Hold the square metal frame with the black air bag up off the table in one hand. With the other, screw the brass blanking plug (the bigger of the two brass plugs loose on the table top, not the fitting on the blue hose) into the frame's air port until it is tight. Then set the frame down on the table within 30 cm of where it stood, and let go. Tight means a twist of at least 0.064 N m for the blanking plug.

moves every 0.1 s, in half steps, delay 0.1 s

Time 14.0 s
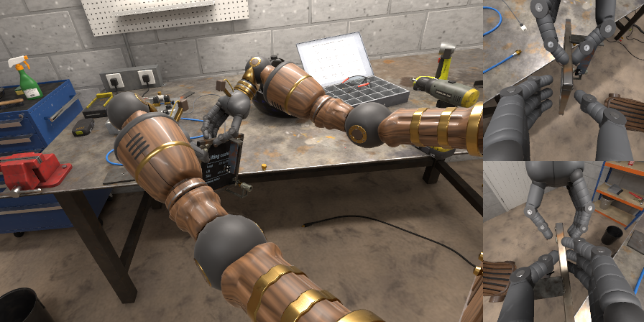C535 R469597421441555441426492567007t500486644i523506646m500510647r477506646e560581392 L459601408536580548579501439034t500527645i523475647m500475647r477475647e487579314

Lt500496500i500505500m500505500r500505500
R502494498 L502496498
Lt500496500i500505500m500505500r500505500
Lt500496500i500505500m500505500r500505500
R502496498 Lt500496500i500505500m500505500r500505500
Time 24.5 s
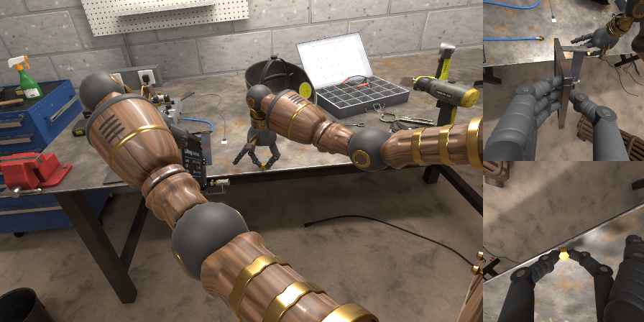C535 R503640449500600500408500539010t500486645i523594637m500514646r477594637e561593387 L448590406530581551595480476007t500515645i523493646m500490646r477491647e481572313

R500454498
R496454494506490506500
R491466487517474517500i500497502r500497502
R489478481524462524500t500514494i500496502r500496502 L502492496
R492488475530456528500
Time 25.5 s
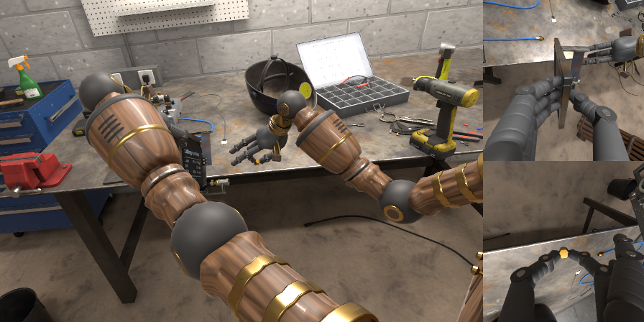C535 R498630438450581530415460467010t500486645i523581644m500514646r477581644e582624369 L448590406530581551595480476007t500515645i523493646m500490646r477491647e481571313

R491500459547454542500
R489504459545456542500i500498501r500498500
R491504455543456537500
R496504454544458533500r500498501
R498502452542460529500
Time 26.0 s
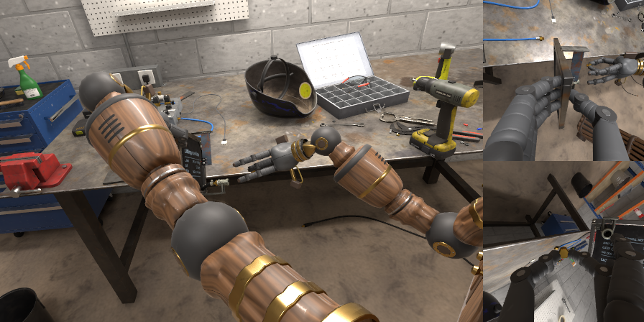C535 R495631427414543527454460420010t500486645i523579645m500514646r477579644e604636357 L448590406530581551595480476007t500515645i523493646m500490646r477491647e481571313

R500498454542464525500
R495496458542468523500
R489496461542472521500
R478494468539478519500
R466494477533484517500
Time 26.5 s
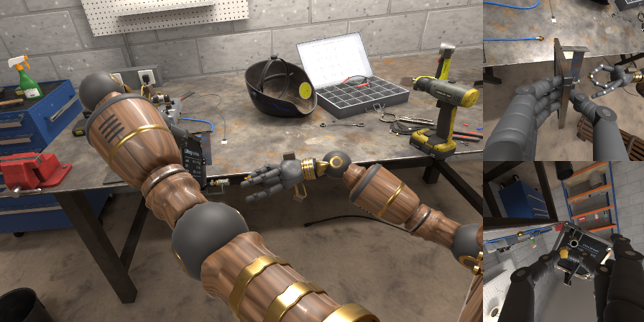C535 R493630416403518514484486402010t500486645i523579645m500514646r477578645e611638352 L448590406530581551595480476007t500515645i523493646m500490646r477491647e481572313

R461496485523490510500
R465498491512494505500
R478498496
R494498498
R500496498 L502492496
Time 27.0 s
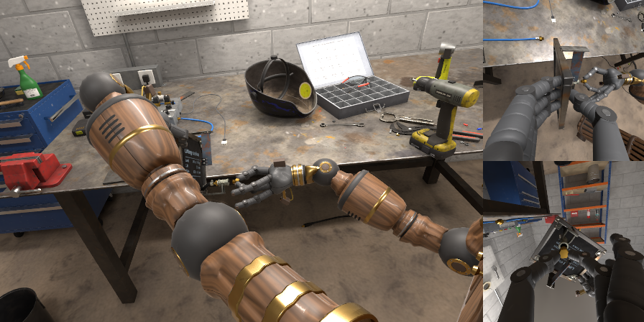C535 R485629414401510509491499400010t500486645i523579645m500514646r477578645e604638350 L449590406530581551595480476007t500515645i523493646m500490646r477491647e482572313

R498498498 L498494496
hold
hold
R502496498
R504496498502500500500
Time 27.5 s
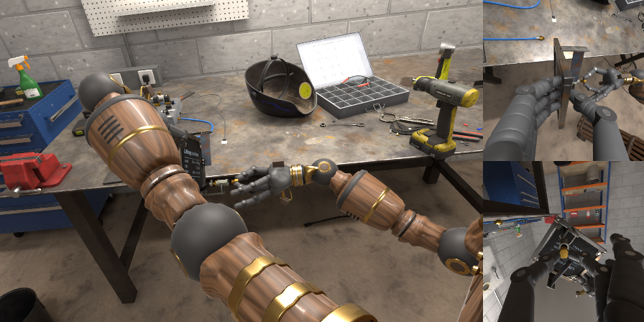C535 R484629414401510509491498400010t500486645i523579645m500514646r477578645e603638350 L448590406530581551595480477007t500515645i523493646m500490646r477491647e481572312

R502496498
R500498500500502500500 L502494500
R496496500
R494496500
R494496500 Lt500477489m500513495r500511496
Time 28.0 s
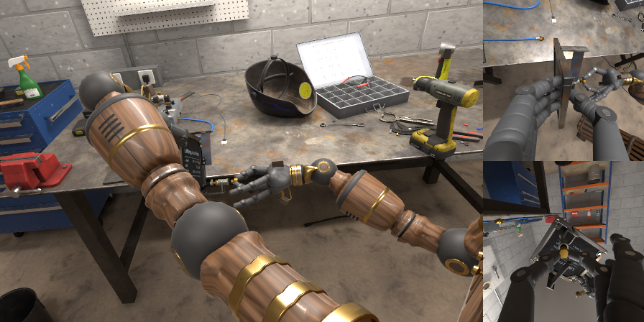C535 R483629414401510510490499400010t500486645i523579645m500514646r477578645e602638350 L448590406530581551595480476007t500515645i523493646m500490646r477491647e481571313

hold
R500498498
hold
hold
hold
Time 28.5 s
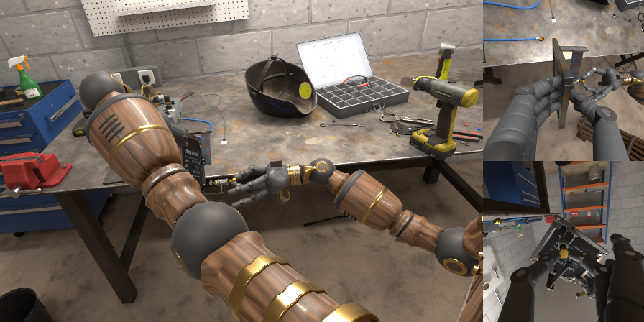C535 R483629414401510510490499400010t500486645i523579645m500514646r477578645e602638350 L448590406530581551595480476007t500515645i523493646m500490646r477491646e481571313

hold
R500498498
R500496496
L502492496
L502494500
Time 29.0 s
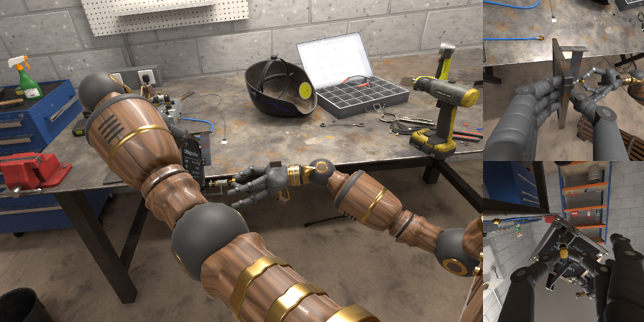C535 R482629413401510510490499400010t500486645i523579645m500514646r477578645e601638350 L448589405530581551595480476007t500515645i523493646m500490646r477491646e482571312

hold
hold
R502498500500496502500
R502500500500494504500
hold
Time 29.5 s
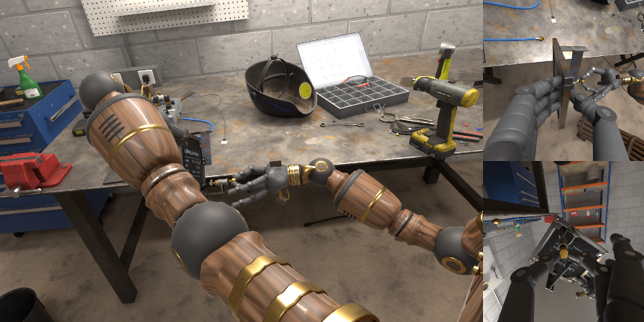C535 R482629414401509508492499400010t500486645i523579645m500514646r477578645e601638350 L449590406530581551595480476007t500515645i523493646m500490646r477491646e481571313

R500500500
hold
L500494496
hold
L500494498
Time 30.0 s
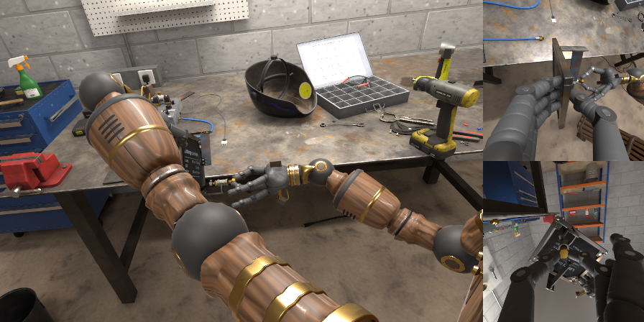C535 R482630414401509507493498400010t500486645i523579645m500514646r477578645e601637351 L448590406530581551595480476007t500515645i523493646m500490646r477491646e481572313

hold
hold
R502496498
L502492496
R498498498 L500494496
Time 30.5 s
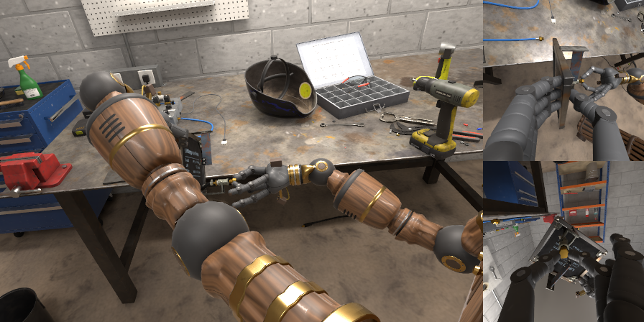C535 R482629415401508507493498400010t500486645i523579645m500514646r477578645e601637351 L449589406530581551595480476007t500515645i523493646m500490646r477491646e482571313

R496500498 L498496498
R496500498500500498500
R498498498
R500498500
R500500500
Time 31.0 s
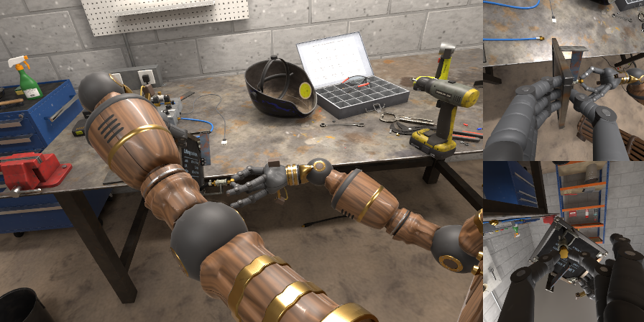C535 R481630414401509507493499400010t500486645i523579645m500514646r477578645e600637351 L448590406530581551595480476007t500515645i523493646m500490646r477491646e481571313

hold
R500496498
hold
R498498498
hold
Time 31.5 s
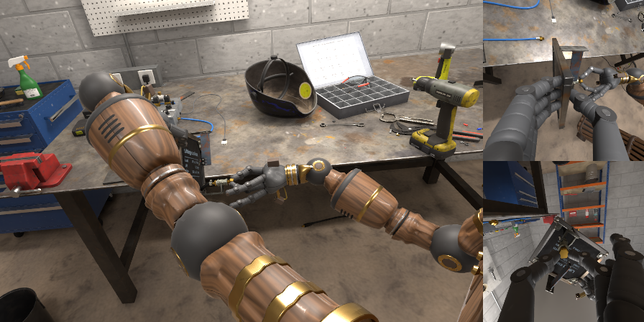C535 R480630415401510507493499400010t500486645i523579645m500514646r477578645e600637351 L448590406530581551595480476007t500515645i523493646m500490646r477491646e481572313

R496498500
R496494498
R496494496
R496498500 L502494500
hold
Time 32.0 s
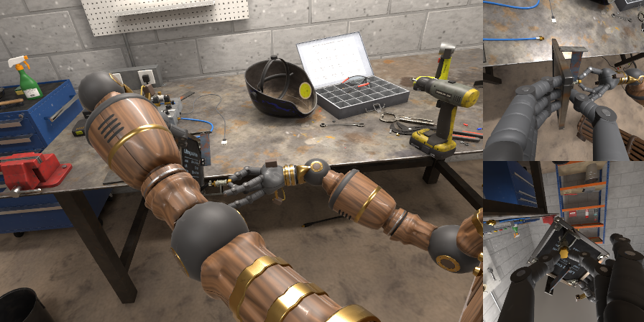C535 R479630414401509507493499400010t500486645i523579645m500514646r477578645e598637351 L448590406530581551595480476007t500515645i523493646m500490646r477491646e481571312

hold
R506496498
R510496497
R510496497 Lt500476488m500512496r500509497
R506498496 L500492496502498498500
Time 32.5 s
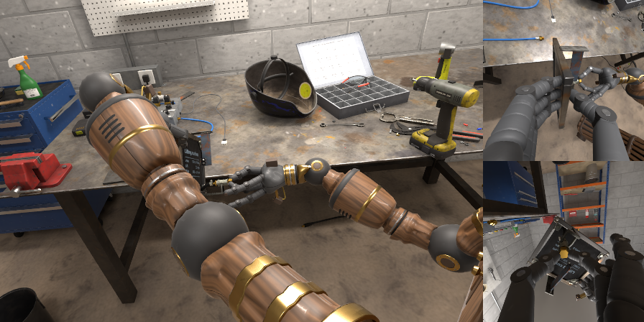C535 R480629415401509507493499400010t500486645i523579645m500514646r477578645e599637352 L449590406530581551595480476007t500515645i523493646m500490646r477491647e482572313

L498492498
hold
hold
L500492496
hold
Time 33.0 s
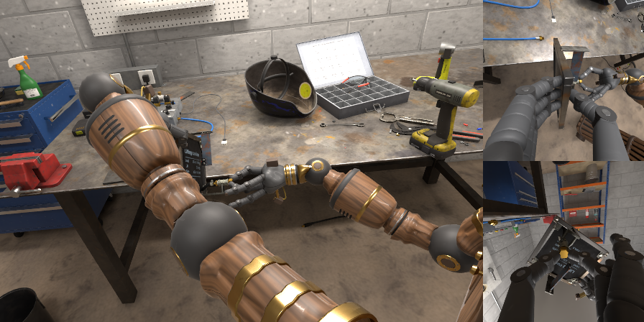C535 R480630415401509507493498400010t500486645i523579645m500514646r477578645e600637351 L449590406530581551595479477007t500515645i523493646m500490647r477491647e482572313

R504498498 L500492496
R498500498 L496492496
R494500500
R496500500492502499500
R500498498476504502500
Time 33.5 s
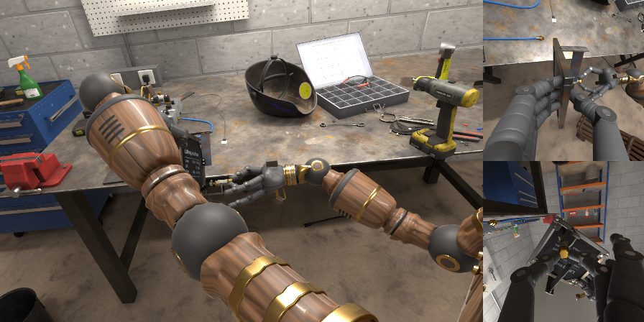C535 R479630415401510507492496400010t500486645i523579645m500514646r477578645e599637351 L448590406530581551595480477007t500515645i523493646m500490647r477491647e481572313

R504498498452506504500
R504498500427506506500
R504500500413508507500
R504500502409508509500
R502500500409508509500 L500494498r500510496
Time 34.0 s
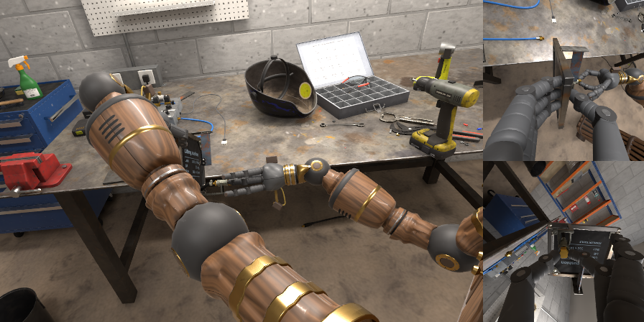C535 R480630415401509507489434425011t500486645i523579645m500514646r477578645e599637352 L448590406530581551595480477007t500515645i523493646m500490647r477491647e481572313

R502500500409508507500
R504500496409508507500
R502500496409508509500 L502492496
R502502500409508509500 L502494500
R502502502409508507500
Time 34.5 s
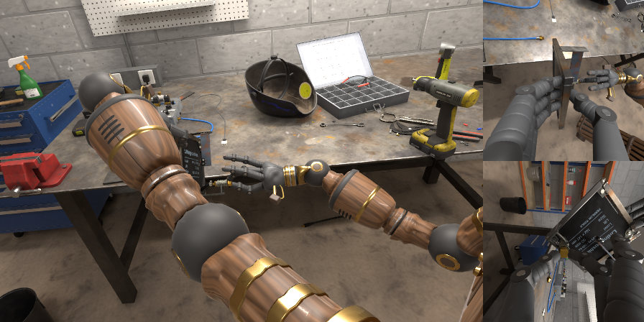C535 R479630415400508506493400502011t500486645i523579645m500514646r477578645e599637352 L448590406530581551595480477008t500515645i523493646m500490647r477491647e481572312

R504500500417508506500
R502498496435506505500
R502498494458504505500
L500492496
R502500498496500500500
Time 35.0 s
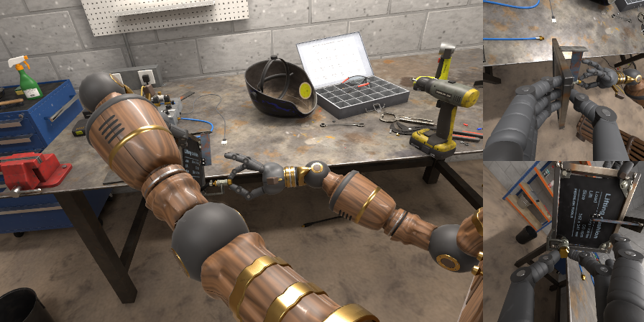C535 R479631415400507507498414551011t500486645i523579645m500514646r477578645e599637351 L448590406530581551595480477008t500515645i523493646m500490647r477491647e481572313

R502498498
R502496496
Rt500507497m500487495 L498492496502500500500
R498500498t500501500m500499500
Rt500499500m500501500 L498494498
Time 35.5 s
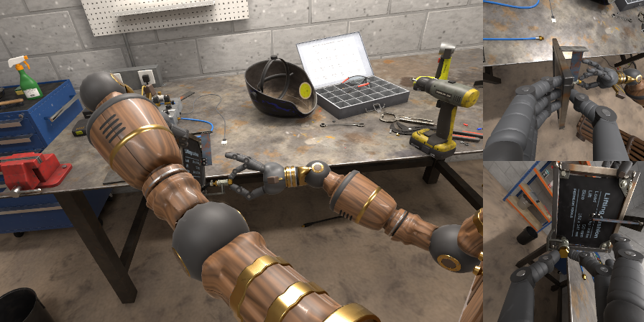C535 R480631415400507507497414551011t500485645i523579645m500514646r477578645e599637351 L449590406530581551595480477008t500515645i523493646m500490647r477491647e482572313

Rt500497500m500502500
Rt500496499m500503499
Rt500493499i500507496m500505499r500507496
R502496498t500494500i500513492m500505500r500514492
Ri500517489m500503500r500514492
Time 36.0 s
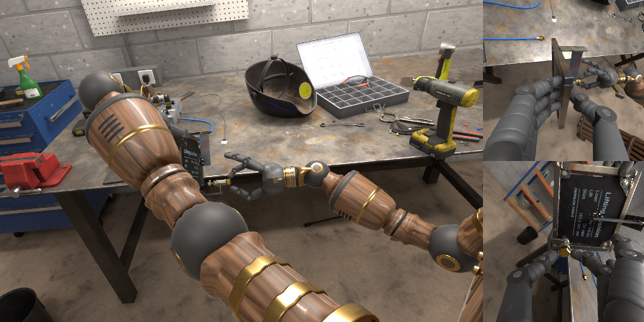C535 R479631415401507507497414551024t500479644i523585642m500521646r477584642e599637351 L448590406529581551595480477008t500515645i523493646m500490647r477491647e481571313

Ri500513491r500513491
Ri500510493r500512491
R502498498518498499500i500507495
R502498498550496496500i500505496r500506495
R502496498575494494500
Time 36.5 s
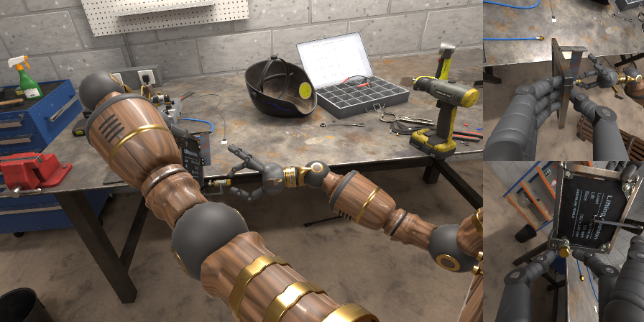C535 R479631415401508507495407536026t500477645i523602630m500522646r477601631e599637351 L448590406530581551595480477008t500515645i523493646m500490647r477491647e481572313

R500496498589494493500i500501499
R500496498597494491500i500503497r500501499
R500496496599492492500
R502496494597492491500i500503497 L502492496
R502496496597492491500
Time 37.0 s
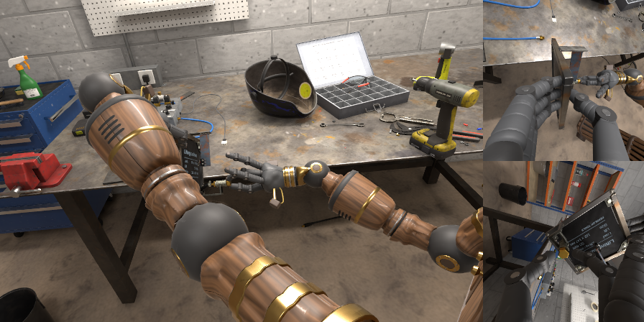C535 R479630414401508507489414450026t500477645i523601631m500522646r477602629e599637351 L448590405529581551595480477008t500515645i523493646m500490647r477491647e482572312

R502498500597492491500i500503497
R500498502597492493500
R500498500595494493500
R502498496587494493500
R502496496565494495500
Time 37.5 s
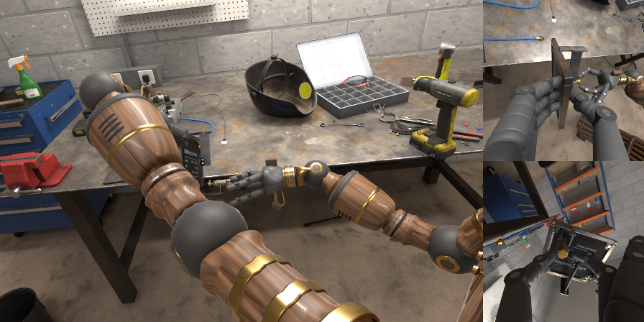C535 R479631414401509508491485401026t500477645i523601631m500522646r477602629e598637351 L448590406530581551595480477008t500515645i523493646m500490647r477491647e481571313

R502496498534496499500
R500498498512500499500 L500494496
hold
R500498496
hold
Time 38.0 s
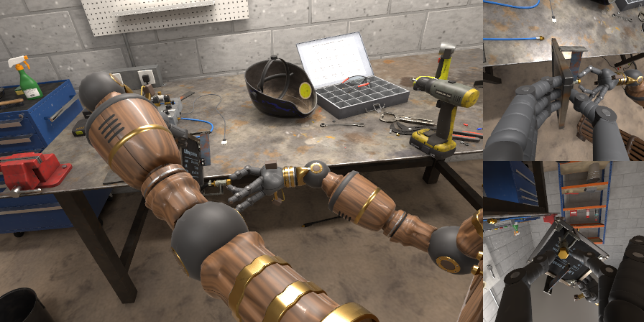C535 R479630414401508508492501400026t500477645i523601631m500522646r477602629e598637350 L448590406530581551595480477008t500515645i523493646m500490647r477491647e481572313

hold
hold
hold
R502498500
R504496498
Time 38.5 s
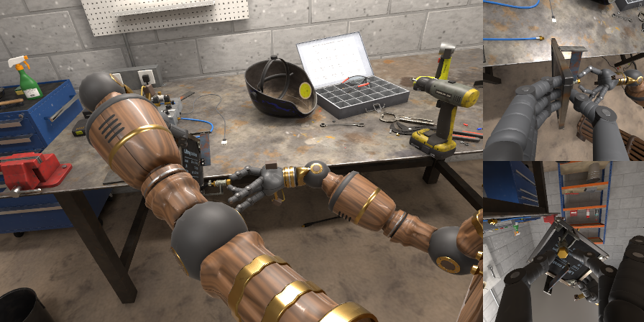C535 R479631415401508508492501400026t500477645i523601631m500522646r477602629e599637350 L449590406530581551595480477008t500515645i523493646m500490647r477491647e482572313

L502494498
L500494498
L498494498
R500498498t500504500i500502498m500496500
R500498498t500505500
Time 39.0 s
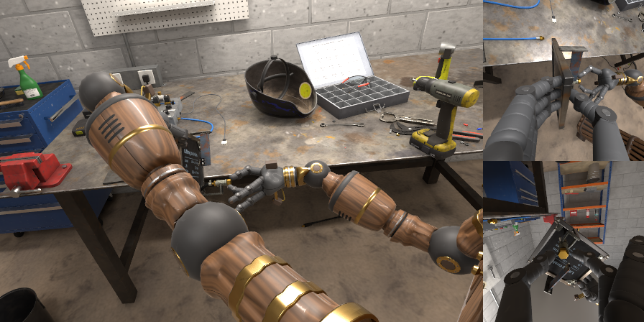C535 R479630414401508508492501400025t500478645i523600631m500521646r477602629e598637350 L448590406530581551595480477008t500515645i523493646m500490647r477491647e481571313

R498498498m500496500
Rt500505500m500496500
R502498500t500505500m500496500
Rt500505500m500496500
R502498498498500502500t500501500m500498500
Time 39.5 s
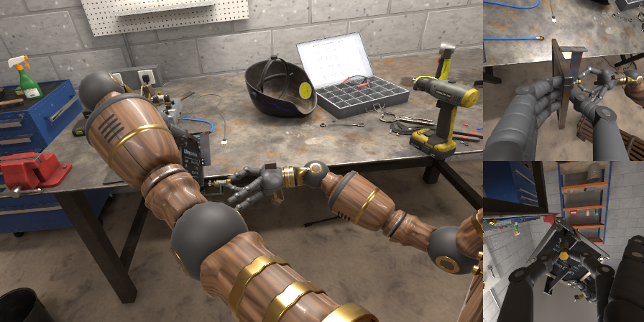C535 R479631415401508508492501400014t500484645i523600632m500516647r477602629e598637351 L448590406530581551595480477008t500515645i523493646m500490647r477491647e481571313

R502498498482500503500t500506497i500502498m500490496r500499501 L502494498
R502498498462502503500t500513494i500499501m500479490r500497503 Lt500475487i500516491
R502496498435506505500t500518491i500496504m500472486r500494505
R502496496413508507500i500494505m500474487r500494505
R502496496405508509500i500493505m500474487r500494505
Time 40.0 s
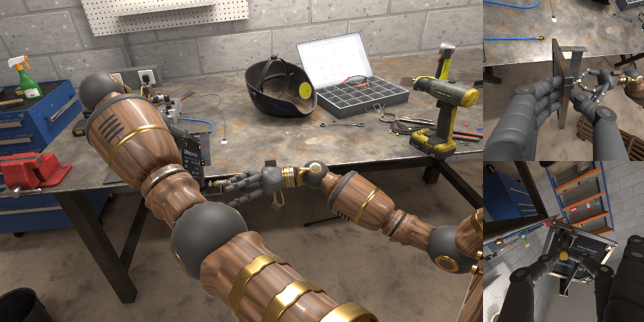C535 R479631414401508508489456411010t500486644i523596635m500514646r477597633e598637350 L448590406529581551595480477008t500515645i523493646m500490647r477491647e481572312

R502496498405508509500t500517492i500494504r500494505 L502494496
R502498502403508509500i500495503r500493505 L502496500
R502498504403508509500i500494503r500493504 L500496502
R500498502403508509500i500494504r500493504
R500496498403508509500i500493504r500493504
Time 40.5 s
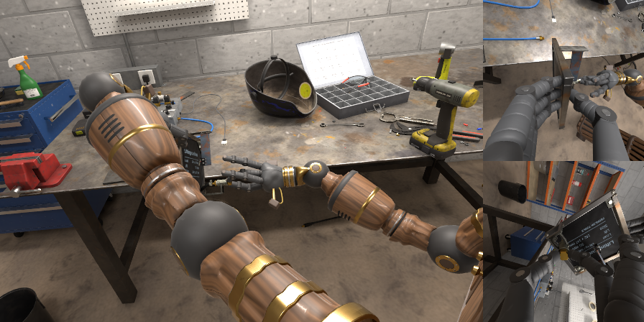C535 R479630415401508508491402482010t500486644i523586641m500514646r477588640e598637351 L448590406530581551595480477008t500515645i523493646m500490647r477491647e481571313

R502496496403508509500r500493504
R502498496403508509500i500498501r500493504
R500500498403508509500i500498501
R500500498403508509500
R500498498403508509500
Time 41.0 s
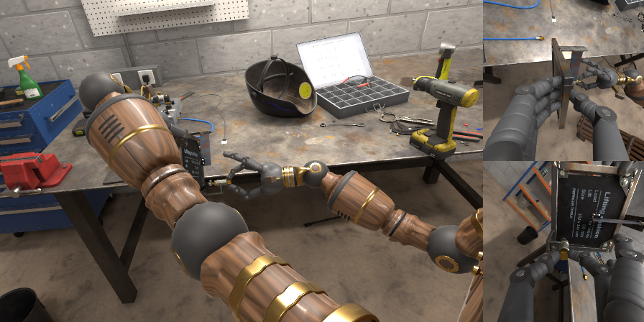C535 R478630415401508508500426568010t500486644i523581644m500514646r477579645e598637351 L448590406530581551595480477008t500515645i523493646m500490647r477491646e481572313

R502498498403508507500
R504496498403508509500
R504498498403508509500 L500492496
R500500498403508509500 L498494498
R498500498403508509500
